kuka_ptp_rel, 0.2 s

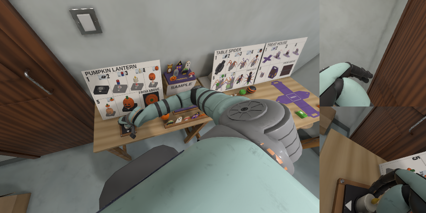R joints 44 35 -73 111 37 -72 72, 382 -18 37, 4 0 -100, 79 62 3, 36, tips 13 15 104, 18 63 105, 3 64 106. L joints 47 141 7 139 -119 95 -46, 333 320 615, 92 -8 -39, -9 -100 0, 81, tips 13 10 103, 18 -89 104, 3 -89 105. Torso joints 314. Base. Head -32 54. Camera 82 -39 630, 45 -31 -84, -53 -85 3

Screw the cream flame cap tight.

R: PTP_REL {A1 11.29, A2 4.42, A3 -9.93, A4 -4.13, A5 12.65, A6 22.34, A7 -29.17}
R: GRIP(36.3)
L: PTP_REL {A1 -0.08, A2 0.02, A3 0.06, A4 -0.03, A5 0.00, A6 -0.02, A7 0.02}
